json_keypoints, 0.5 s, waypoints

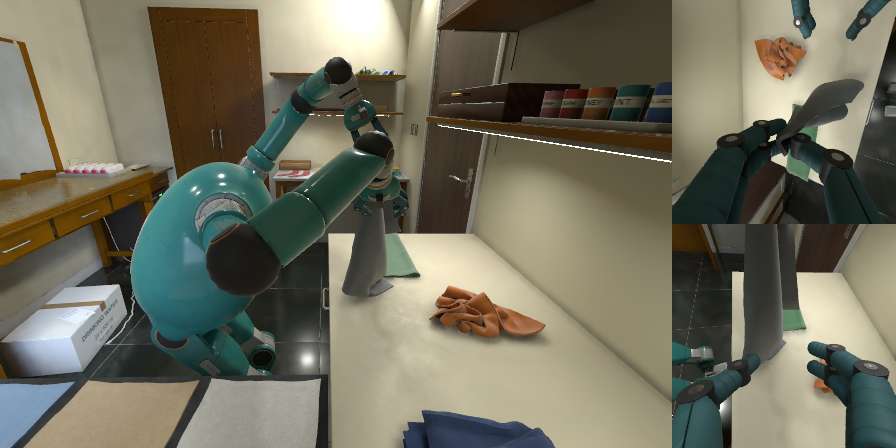R 441 -220 1108, 31 63 -71, 95 -27 18, 51, tips 0 -35 145, 12 34 146, -12 33 146. L 464 -74 1228, 48 -10 -87, -87 9 -49, 0, tips 0 5 146, 12 -5 147, -12 -2 145. Base. Camera 215 -911 1347, 15 92 -36, 99 -15 1
{"right": {"points": [403.1, -295.9, 1193.4, 407.2, -210.6, 1101.9, 474.3, -229.9, 1114.5], "thumb": [0.0, -34.6, 145.1], "index": [11.5, 33.7, 146.5], "middle": [-11.5, 33.2, 146.4]}, "left": {"points": [405.5, -62.7, 1332.6, 455.0, -73.6, 1223.4, 472.3, -75.3, 1233.2], "thumb": [0.0, 4.9, 145.9], "index": [11.5, -5.3, 147.3], "middle": [-11.5, -2.4, 145.3]}, "base": [0.0, 0.0, 0.000]}

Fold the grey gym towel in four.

{"right": {"points": [382.8, -327.6, 1178.8, 386.9, -242.8, 1086.8, 454.3, -262.3, 1099.6], "thumb": [0.0, -34.5, 145.2], "index": [11.5, 33.3, 146.4], "middle": [-11.5, 33.6, 146.4]}, "left": {"points": [405.0, -64.4, 1340.5, 454.3, -75.5, 1231.1, 472.4, -77.3, 1241.5], "thumb": [0.0, -24.9, 125.8], "index": [11.5, 19.9, 132.7], "middle": [-11.5, 17.3, 133.6]}, "base": [0.3, -0.2, 0.000]}
